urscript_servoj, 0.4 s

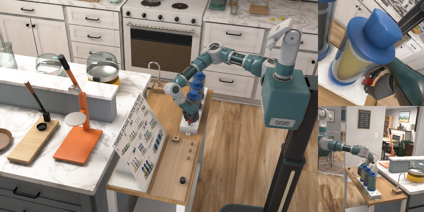R joints 83 40 -107 88 115 -92 -131, 436 -168 937, 0 0 -100, -100 9 0, 14, tips 15 29 124, 24 57 126, 6 58 125, -10 43 56, -22 41 51. Torso joints 789. Base. Camera 415 1377 2185, 10 -79 -60, -99 -14 2
servoj([1.4565, 0.7042, -1.8705, 1.5312, 2.0017, -1.6049, -2.2855])
rq_move(219)
set_thumb([0.015, 0.029, 0.124])
set_index([0.024, 0.057, 0.126])
set_middle([0.006, 0.058, 0.125])
set_ring([-0.010, 0.043, 0.056])
set_little([-0.022, 0.041, 0.051])
set_torso([0.789])
set_base([0.000, 0.000, 0.0000])

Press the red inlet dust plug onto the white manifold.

servoj([1.4411, 0.6992, -1.8720, 1.5217, 1.9919, -1.5941, -2.2917])
rq_move(255)
set_thumb([0.017, 0.042, 0.121])
set_index([0.022, 0.049, 0.123])
set_middle([0.006, 0.052, 0.122])
set_ring([-0.011, 0.043, 0.056])
set_little([-0.021, 0.041, 0.051])
set_base([0.000, 0.000, 0.0002])
